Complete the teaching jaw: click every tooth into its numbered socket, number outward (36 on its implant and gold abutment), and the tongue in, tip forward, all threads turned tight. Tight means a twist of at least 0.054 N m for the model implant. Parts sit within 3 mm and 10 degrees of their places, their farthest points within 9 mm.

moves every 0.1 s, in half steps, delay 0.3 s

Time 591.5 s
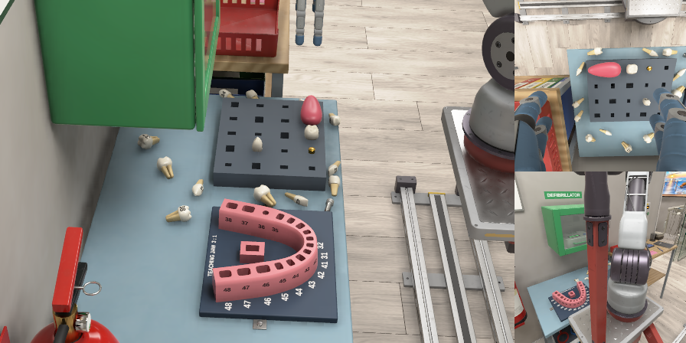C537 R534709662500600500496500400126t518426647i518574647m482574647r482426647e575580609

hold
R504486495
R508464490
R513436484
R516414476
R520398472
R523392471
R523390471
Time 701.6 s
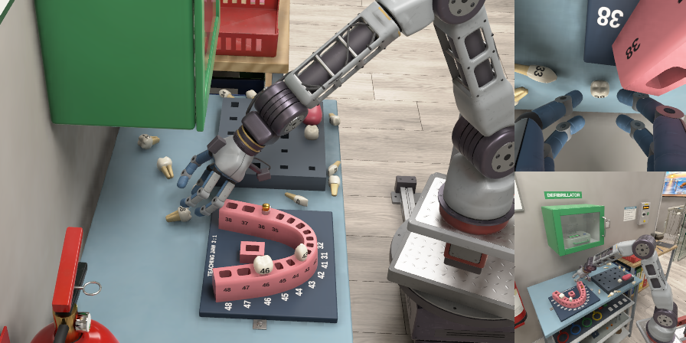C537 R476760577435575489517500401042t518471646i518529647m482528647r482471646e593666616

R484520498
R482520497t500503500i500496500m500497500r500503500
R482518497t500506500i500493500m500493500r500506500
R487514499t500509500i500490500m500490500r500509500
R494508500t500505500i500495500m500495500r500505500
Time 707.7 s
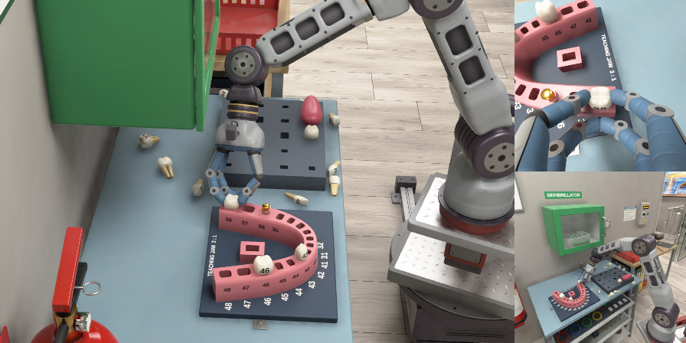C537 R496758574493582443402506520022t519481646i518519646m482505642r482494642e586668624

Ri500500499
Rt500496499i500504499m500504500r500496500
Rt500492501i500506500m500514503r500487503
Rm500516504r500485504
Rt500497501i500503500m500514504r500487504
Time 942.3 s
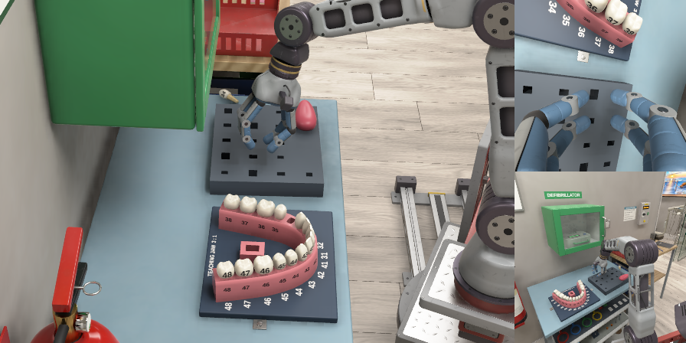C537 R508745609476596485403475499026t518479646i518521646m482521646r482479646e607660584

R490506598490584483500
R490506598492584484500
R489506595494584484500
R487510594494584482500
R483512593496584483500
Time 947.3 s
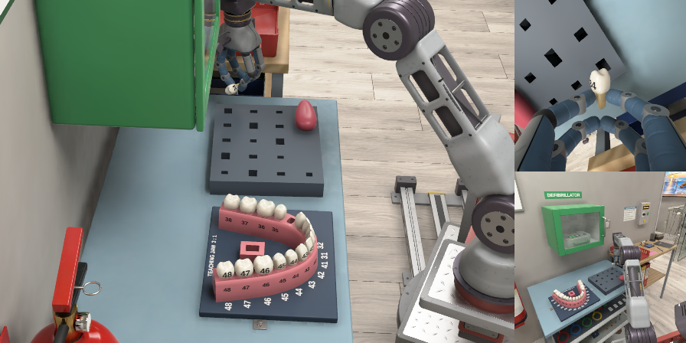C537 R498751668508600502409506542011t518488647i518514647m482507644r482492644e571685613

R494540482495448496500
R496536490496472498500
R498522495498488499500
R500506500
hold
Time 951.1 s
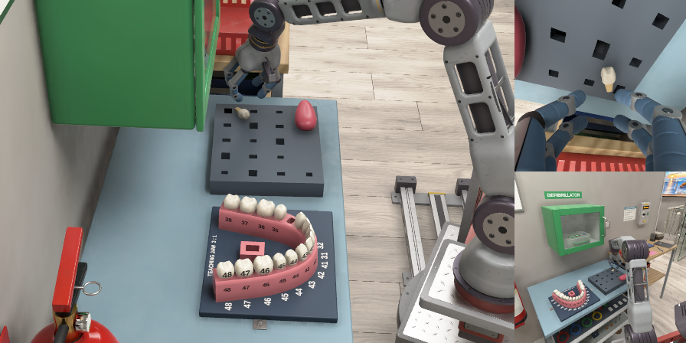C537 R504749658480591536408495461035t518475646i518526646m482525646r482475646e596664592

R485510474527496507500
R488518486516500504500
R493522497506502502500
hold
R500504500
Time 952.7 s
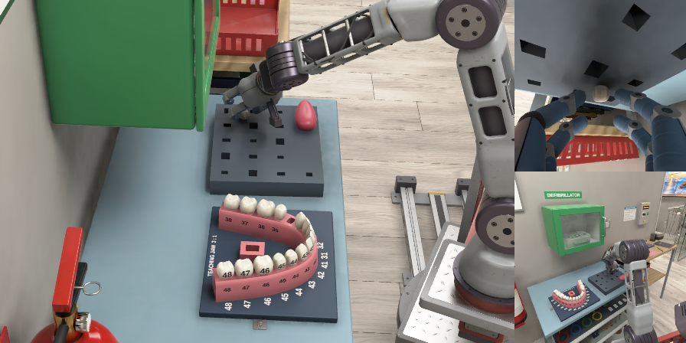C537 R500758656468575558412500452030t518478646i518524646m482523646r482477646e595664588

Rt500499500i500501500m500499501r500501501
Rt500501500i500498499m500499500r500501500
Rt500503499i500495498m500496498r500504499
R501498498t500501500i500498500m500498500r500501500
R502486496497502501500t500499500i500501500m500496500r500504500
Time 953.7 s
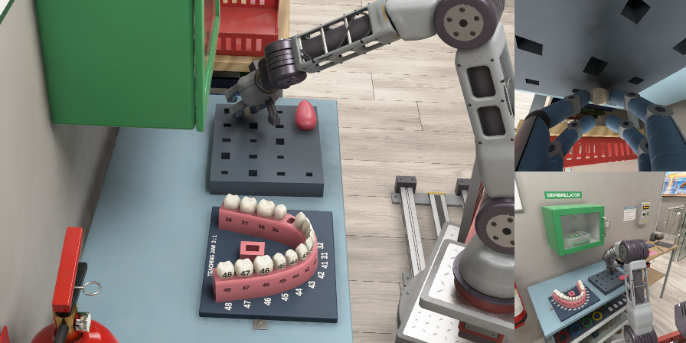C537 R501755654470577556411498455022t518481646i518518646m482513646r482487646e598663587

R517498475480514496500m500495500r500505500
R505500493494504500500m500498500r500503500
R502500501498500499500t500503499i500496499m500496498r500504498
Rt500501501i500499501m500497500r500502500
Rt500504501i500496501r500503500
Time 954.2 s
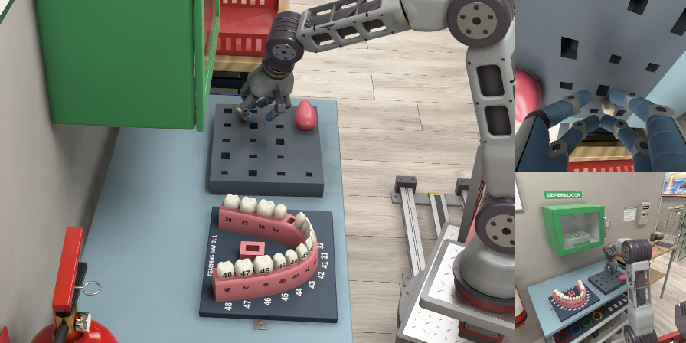C537 R509753644481591537404492472022t518481646i518519646m482507647r482492647e601661586

R500500500i500498500m500501500r500501500
Rt500499500i500502500m500512499r500489499
Rt500494500i500506500m500515499r500485499
Rt500493500i500507501m500514500r500485500
Ri500505500
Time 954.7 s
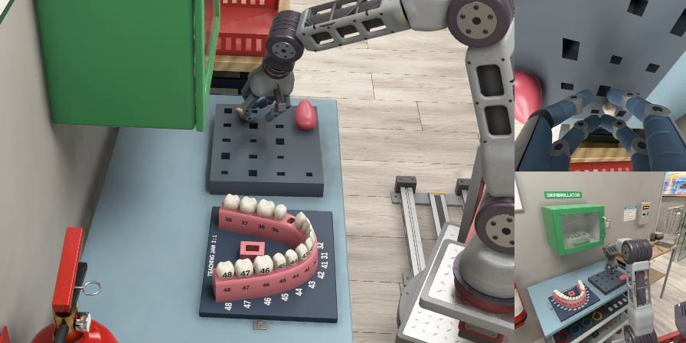C537 R509753644482591536404492472015t518485647i518515647m482507647r482493647e601661586

Rm500504500
Rr500499500
hold
hold
R500488500
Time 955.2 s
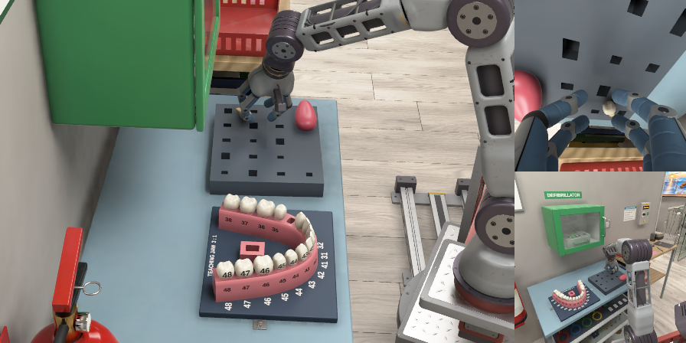C537 R509753644482591536404492472029t518478647i518523647m482523647r482477647e601661586

R500472500
R500462500
R500460500
R500472500
R500488500
R500498500
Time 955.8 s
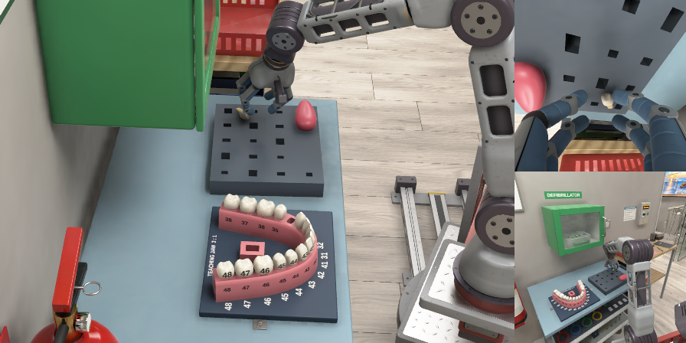C537 R509746644481591536404492472029t518478647i518523647m482523647r482477647e604661585

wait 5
R499500497
hold
R500500500
hold
R499502502502498501500t500499500i500501500m500501500r500499500
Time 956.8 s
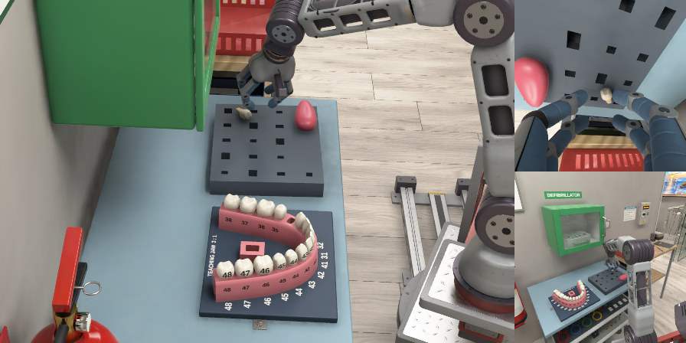C537 R509745644481591536404492472029t518478647i518523647m482523647r482477647e604661585

R492506510514490504500t500497500i500503500m500503500r500498500
R486514518526480504500
R478520526539472505500
R476524527543470507500
R482528516530478506500
R491530507516488502500
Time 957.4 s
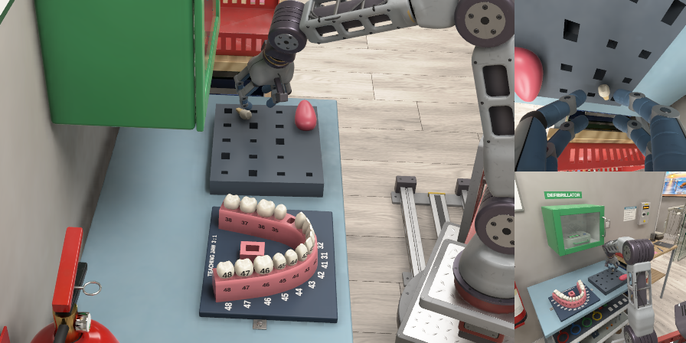C537 R507747647475585546408494462034t518475647i518525647m482525647r482475647e604660584

hold
R500506500
hold
hold
R497508507500496500500
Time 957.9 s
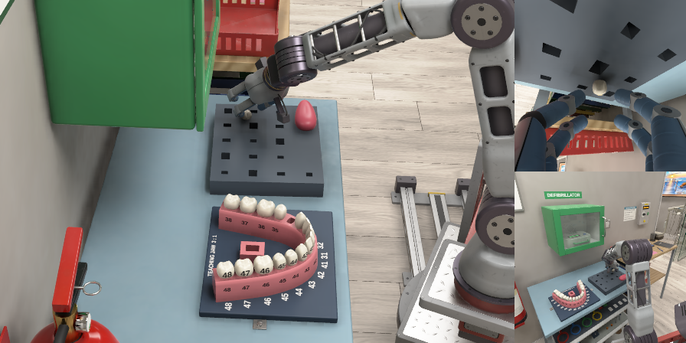C537 R503752651466574557414500449035t518475647i518526647m482526647r482475647e603661584

R494516515500492500500
R492522518500494500500
R491520516t500503500i500498500m500498500r500502500
R489518515t500507500i500494500m500494500r500506500
R490518513i500491500m500491500
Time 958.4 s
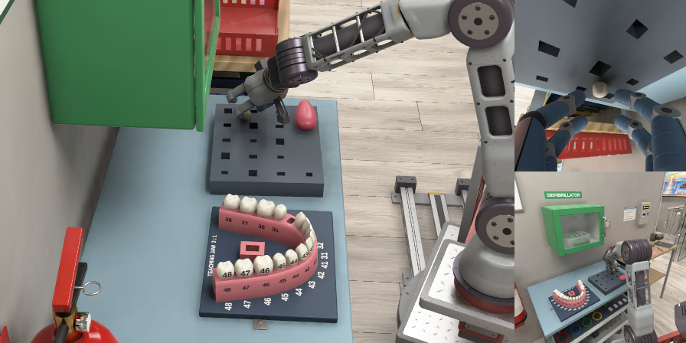C537 R502755653464575556416500446035t518475647i518526647m482526647r482475647e601662586

R494512508t500506500i500495500m500495500r500506500
Rt500506500i500494500m500495500r500506500
Rt500503499i500497499m500497499r500503499
Rt500503498i500494498m500495498r500504498
Rt500505498i500492497m500495498r500504498
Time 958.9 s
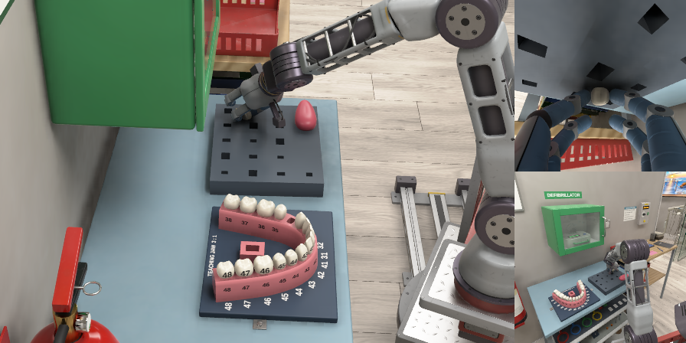C537 R500759656464574556416500445020t518483647i518519647m482518647r482482647e597663588

Ri500493498m500496499
R501498498
R503486497498502499500
R508472492492504499500
R518474477477514497500
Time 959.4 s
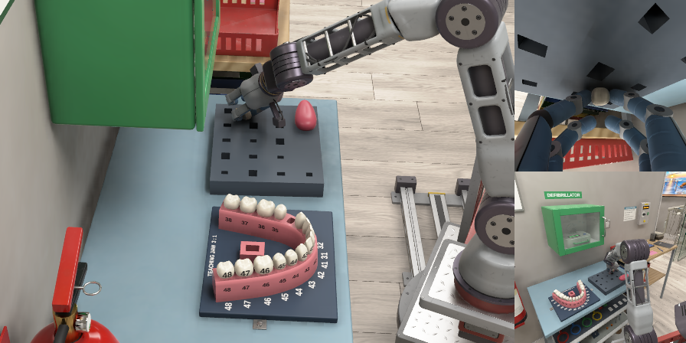C537 R501758656463574556416500445018t518484647i518518647m482512645r482487645e597663588

R530482460465524496500
R539490447456530492500
R543490442451534488500
R544490440452538486500
R543492438452540485500
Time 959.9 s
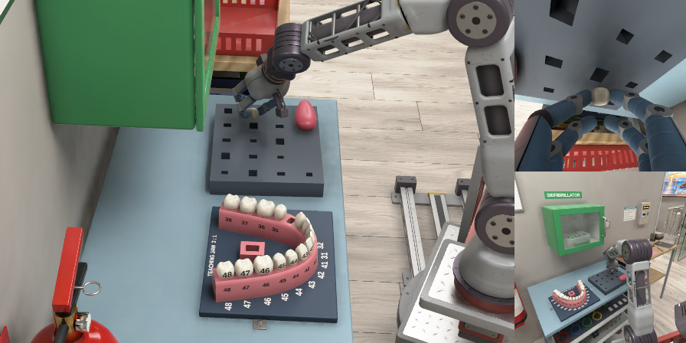C537 R507754648474587542409492460018t518484647i518518647m482512645r482487645e602661586

R542494442458538482500
R536496450465532481500
R525508467478522486500
R513520484488512493500
R506516496
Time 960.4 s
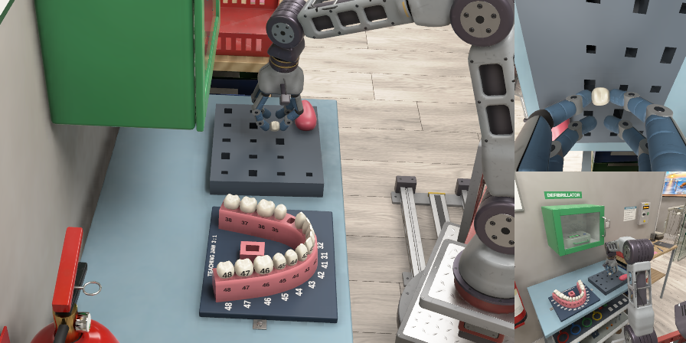C537 R519752631496599509400497495018t518484647i518518647m482512645r482487645e603661586

R502506501499502497500
hold
hold
R502502501494500504500
R501504503491500507500
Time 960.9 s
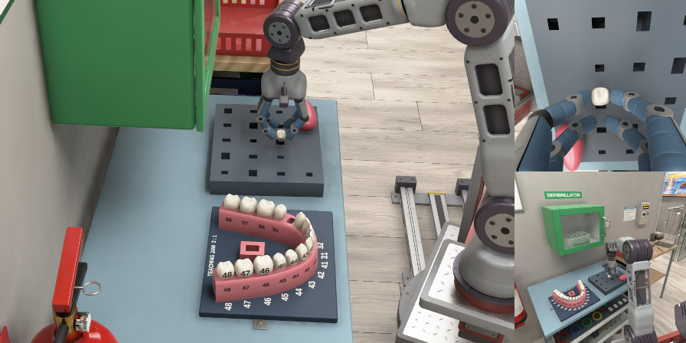C537 R521754629500600504400500501018t518484647i518518647m482512645r482487645e601662587

R500508506492500508500
R500512506496500505500
R501514509497500501500
R501516509
R501510509
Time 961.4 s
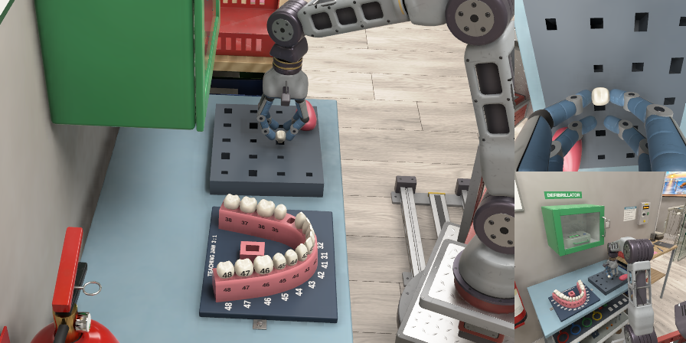C537 R521756630496600499400496501018t518484647i518518647m482512645r482487645e602662588

R500502511
R499498513
R500496515
R501492518
R502490520
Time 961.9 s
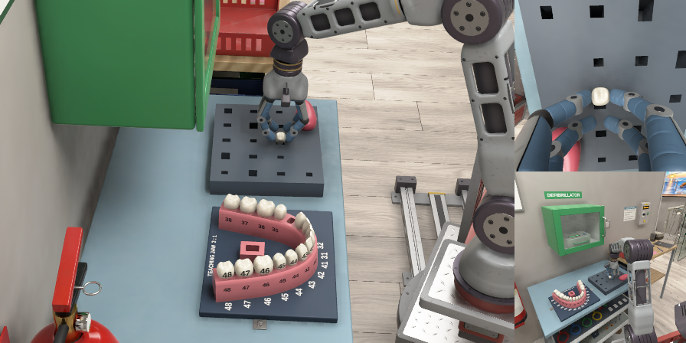C537 R521758632496600498400496501018t518484647i518518647m482512645r482487645e600662590

R502492520502500501500
R501494518504500500500
R498496510515500500500
R500496500527502498500
R500494494539502499500
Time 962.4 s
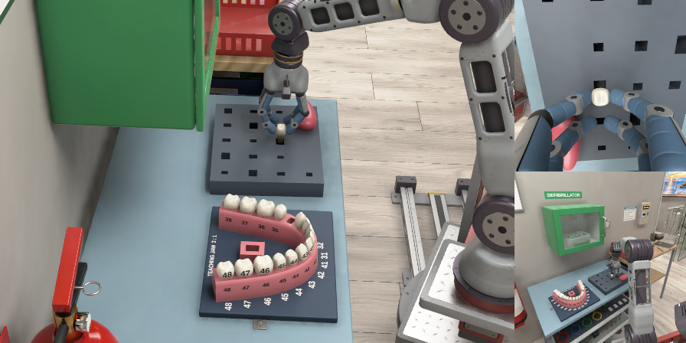C537 R521756638496600500400496501018t518484647i518518647m482512645r482487645e600663591

R501494492546502499500
R500496489550502499500
R500496489553502498500
R498496488553502498500
R498496488552502500500
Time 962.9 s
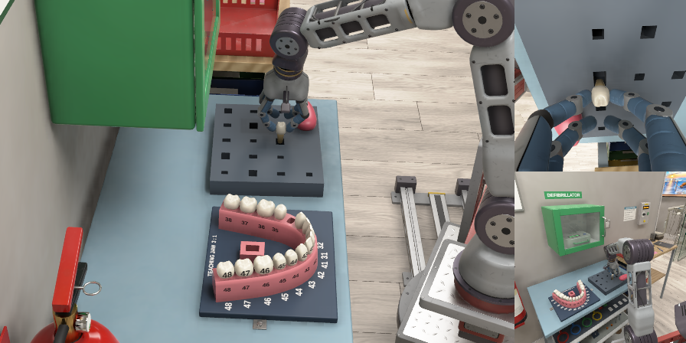C537 R521755638497594535400496502018t518484647i518518647m482512645r482487645e604660583

R500500489550502499500
R499500491546502499500
R498498495537502500500
R498498495528500501500
R499500497515500500500
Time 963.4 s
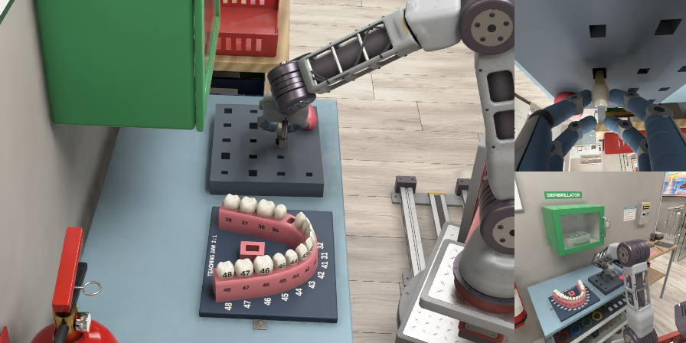C537 R521754636499568573400496501018t518484647i518518647m482512645r482487645e601661577

R500500500
hold
hold
R500476500
R500452494498498499500
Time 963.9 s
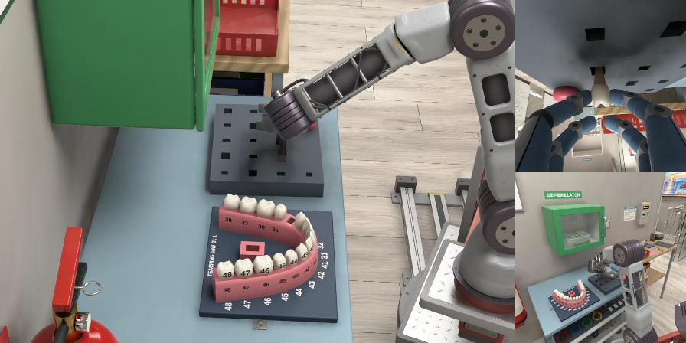C537 R521753635499558581400496501018t518484647i518518647m482512645r482487645e599662576

R503438467494488498500
R503440434489476495500
R504448406487466495500
R504462391485460494500
R503476382487456495500
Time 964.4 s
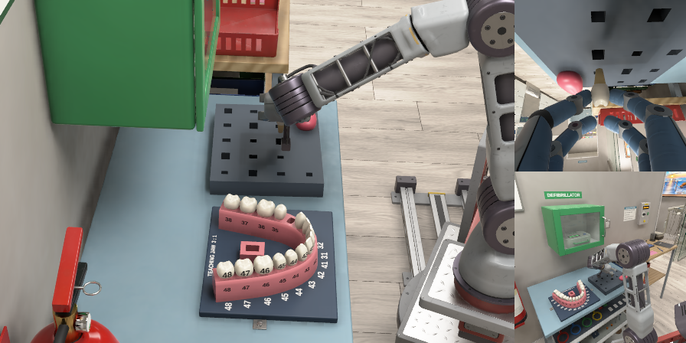C537 R521741628492562578400497492018t518484647i518518647m482512645r482487645e610659574

R502488380490452498500
R504498376492452499500
R504502376494452500500
R505506374498452504500
R504508376500452506500
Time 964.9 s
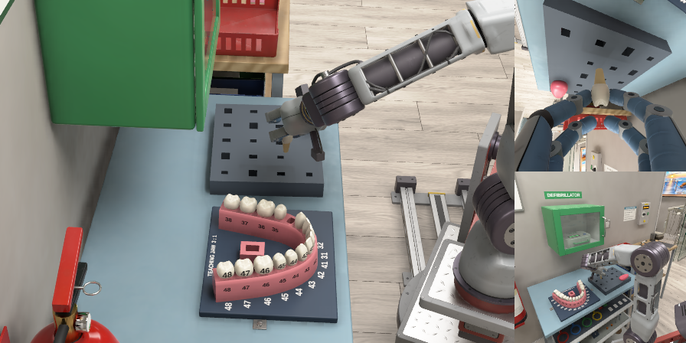C537 R522736597466569563412498453018t518484647i518518647m482512645r482487645e630656572

R503512382502454505500
R504518396504460506500
R503532434502474505500
R501540472
R499530493500498500500
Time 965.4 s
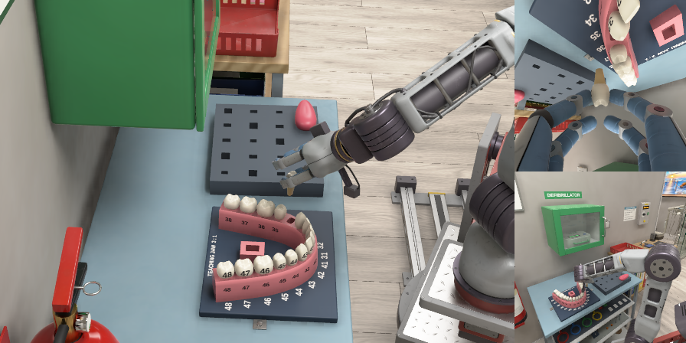C537 R522738565440566545438497422018t518484647i518518647m482512645r482487645e637656575

hold
hold
hold
R498500504497498492500
R496498505493498486500
R495500502495498487500
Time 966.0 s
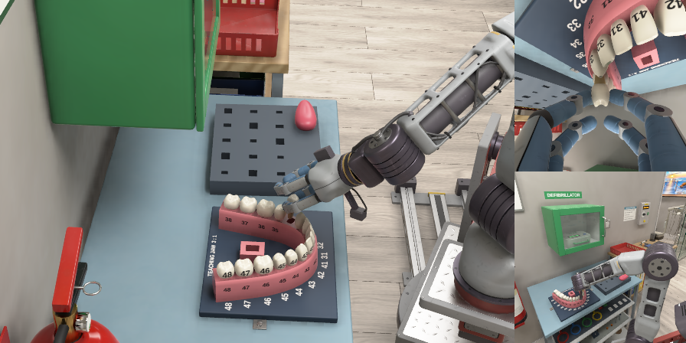C537 R522743561437566542442496419018t518484647i518518647m482512645r482487645e634656574

R496506500495500491500
R497516501498500495500
R500522500
R500524500
R500522500
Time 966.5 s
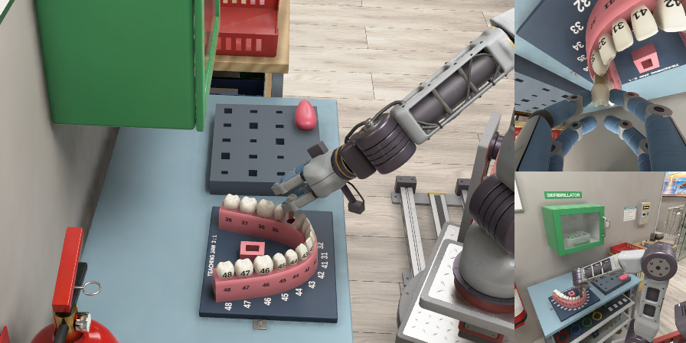C537 R522744562443573538442498418018t518484647i518518647m482512645r482487645e633656573

R500514500
hold
hold
R500504500i500491497m500498500r500503500
R500510500t500510497i500484494m500491497r500509497
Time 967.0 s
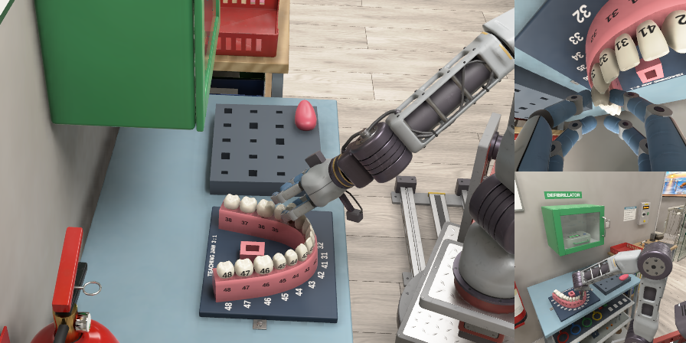C537 R522749562443573538442498418018t518484647i518518647m482512645r482487645e631656572

R500514500t500515494i500476490m500484493r500517493
R500514500t500518492i500475488m500483491r500517491
R500514500t500518492i500474488m500486493r500514493
R500514500
R500520500t500521491i500470485m500482491r500518491
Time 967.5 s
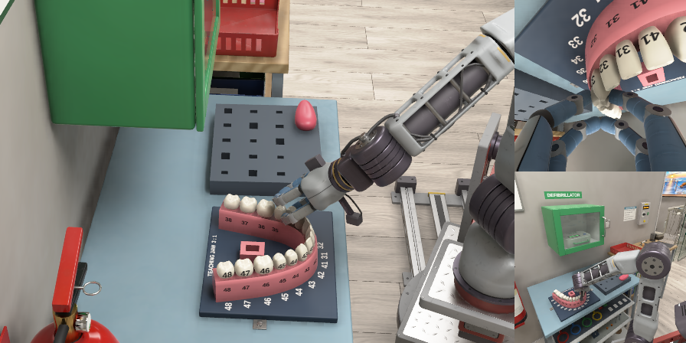C537 R522752562443573538442498418015t518485647i518516646m482506643r482494643e630656572

R500524500t501524488i500465481m500478487r500522487
R499524502t501528485i500462478m500474483r500526483
R499526502t501531482i500458474m500471479r500529479
Rt501534480i500455470m500467476r500533476
Rt502535479i500453468m500466474r500534474
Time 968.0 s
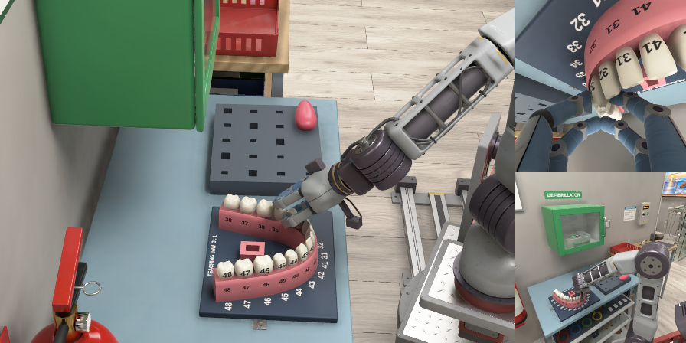C537 R522753562443573538442498418015t517485646i518516646m482505642r482495642e629656571

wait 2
R500514500t501519491i500473488m500481489r500519489
R500502500t499500500i500499500m500499500r500501500
R499498502i500500501m500501500r500499500
R499496502t500499500i500501500
R500496500m500500499r500500499
Rt500499499i500500499
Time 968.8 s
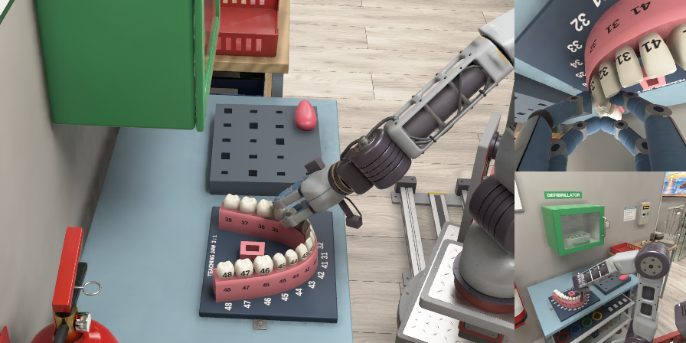C537 R522753561444573538442498418018t516484647i518518646m482506643r482493643e630656572

R500498500t500496499i500503499m500504500r500496500
Rt501493500i500506500m500511502r500489502
Rt501495501i500506500m500513503r500487503
Rt501498501i500503501m500511503r500489503
R500488500i500500501
R500464500t501500500i500499500m500504501r500497501
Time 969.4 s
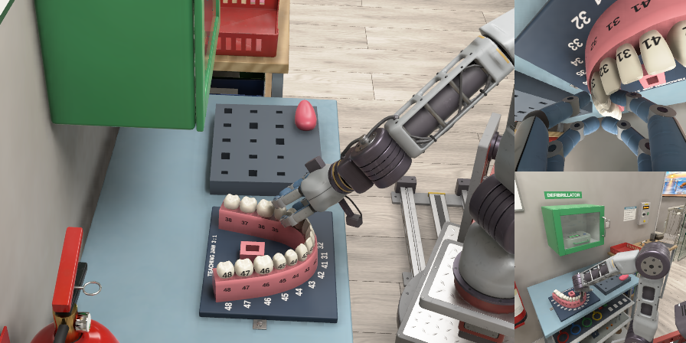C537 R522752562443573538442498418028t517478646i518522646m482513644r482487644e630656572

R502452520494504500500t501497500i500502500m500506501r500495501
R508456553484512496500t500493500i500506500m500508501r500492501
R513470588475522492500t500490500i500510500m500511500r500489500
R517482611468528489500t500489500i500511500m500511500r500488500
R517492622466532488500t500489500i500512500m500512500r500488500
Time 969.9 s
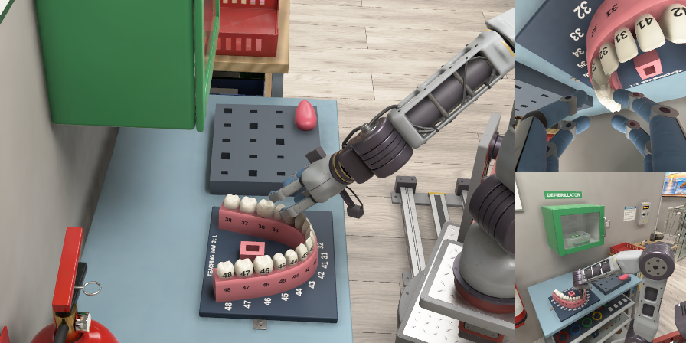C537 R522745565445575537441496420033t518476647i518524647m482524647r482477647e636656574

R517496626467534486500i500508500m500508500
R519498627469534485500
R519498627469536485500
R518502624472538484500
R517504626475538481500
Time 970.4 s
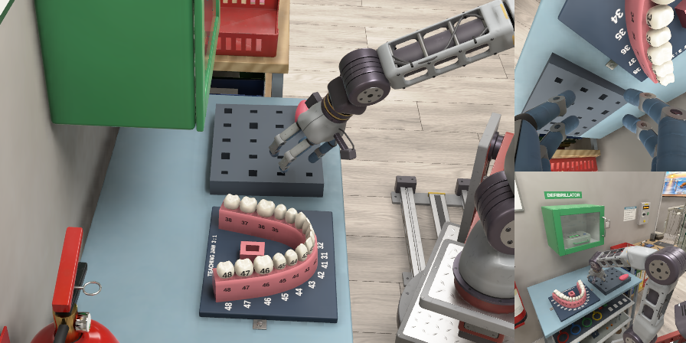C537 R527742595463589525420483442062t518461647i518539647m482539647r482461647e639656572

R519508627476538479500
R519514627477538477500
R517522620481538479500
R515530610484534480500
R510536584489526485500
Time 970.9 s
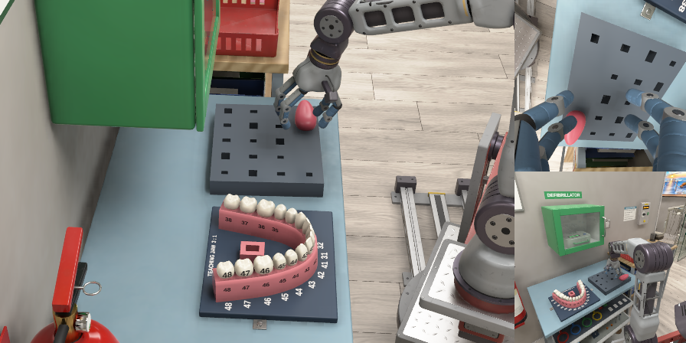C537 R532743628485598510403487477064t518460647i518540647m482540647r482460647e619657580

R505538550494516489500
R504528521
R501514507501502498500
hold
hold
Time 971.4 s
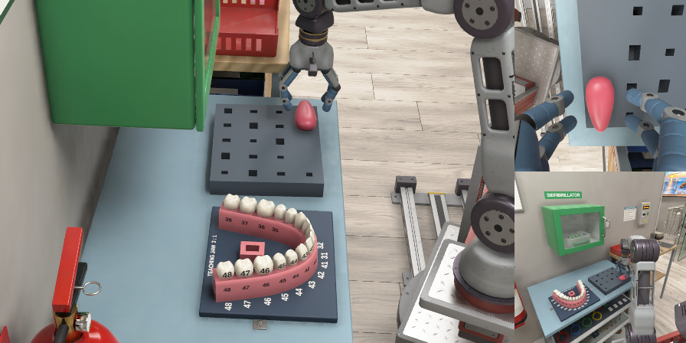C537 R535751650500600499400500502064t518460647i518540647m482540647r482460647e606662594

hold
R498510499
R497522501499498502500
R497528501
R499526502t500502500i500498500m500498500r500502500
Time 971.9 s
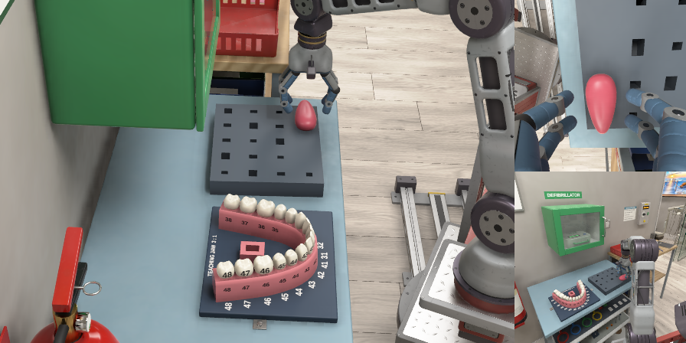C537 R535753650500600500400500502064t518460647i518540647m482540647r482460647e605662594

R500526500t500505500i500495500m500495500r500505500
R500524500t500509500i500491500m500491500r500509500
R500514500t500511500i500489500m500489500r500511500
Rt500511500i500489500m500489500r500511500
R500500500t500504499i500494499m500494499r500506499
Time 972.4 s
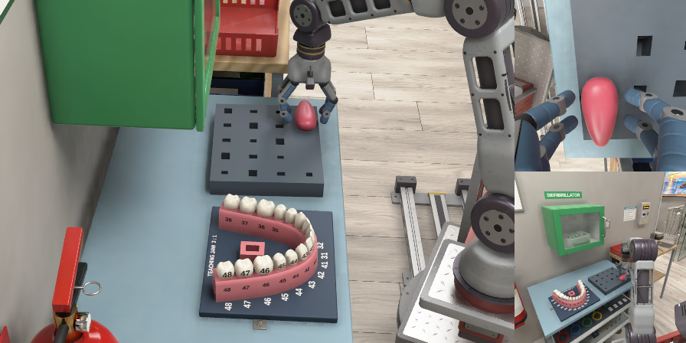C537 R535760651500600499400500501055t518465647i518536647m482536647r482465647e603663595

Rt500507498i500490497m500491497r500509497
Rt500509497i500486496m500488496r500511496
Ri500487496m500489497
R500496500i500488497m500490498
R500476500
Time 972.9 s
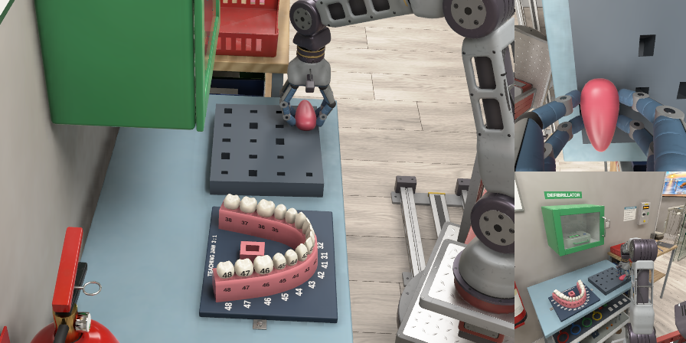C537 R535761651500600499400500501041t518471647i518528646m482526646r482474646e603663596

R501454498r500509498
R499442493
R494440484
R484444454
R476450423
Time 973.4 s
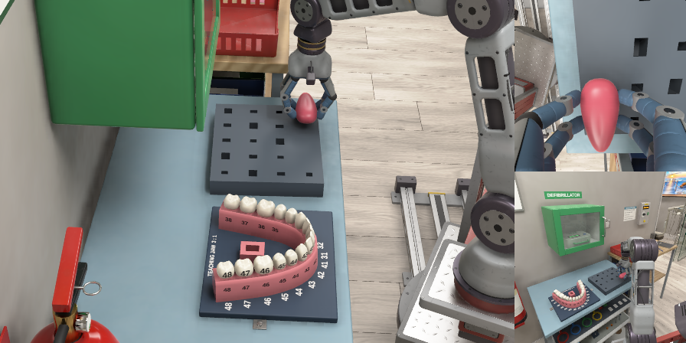C537 R535753650499600500400499501040t518472646i518528646m482526646r482474646e605662594

R469454403498504499500
R466454395498510499500
R465462390500520500500
R464470388500530500500
R464480388498540499500
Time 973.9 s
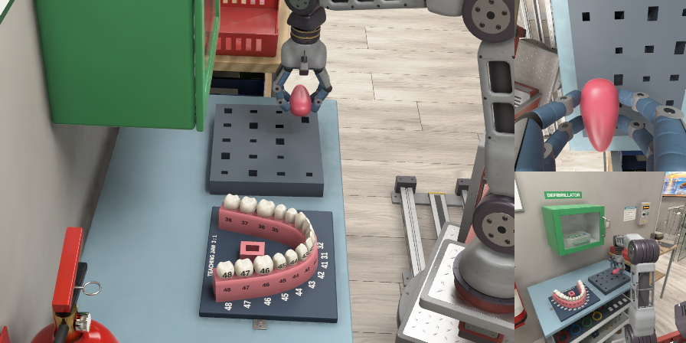C537 R528739630500600499400500504040t518472646i518528646m482526646r482474646e610659585

R463486385498548499500
R463494385499556502500
R463498385499562502500
R463502385497566501500
R461506384497568501500
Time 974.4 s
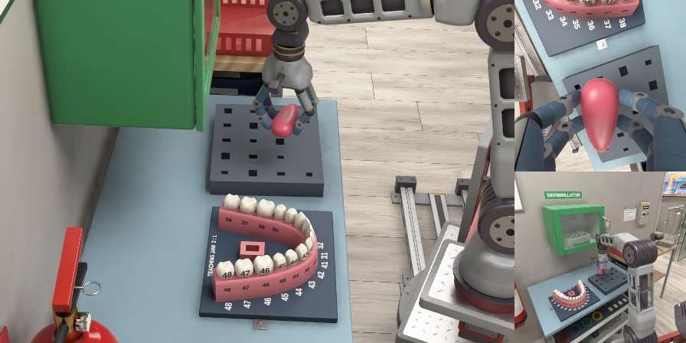C537 R519734599500600500409500542040t518472646i518528646m482526646r482474646e610659578

R463510385498570499500
R463516387498570499500
R464526390499570502500
R466538395499570502500
R472556410497564501500
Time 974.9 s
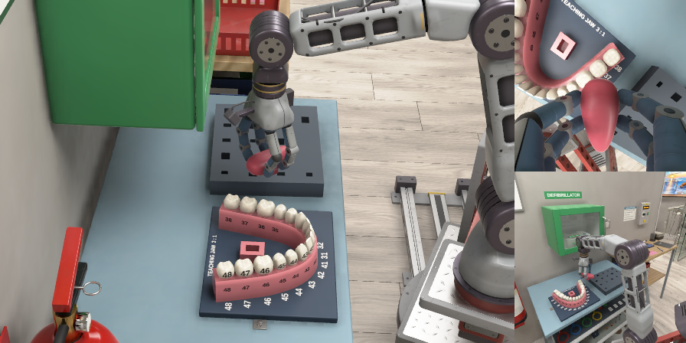C537 R510736568501600500451500587040t518472646i518528646m482526646r482474646e603660571

R478568432498554499500
R486562460500536500500
R494546482499518502500
R500524496
R500508500500502500500
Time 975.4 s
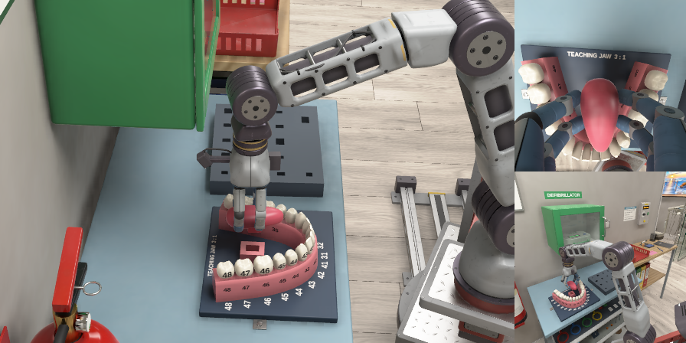C537 R503750547501600501501499600040t518472646i518528646m482526646r482474646e592664564

R500500500
hold
R500500500
R500502500502498501500
R500506500504498502500
R500514500
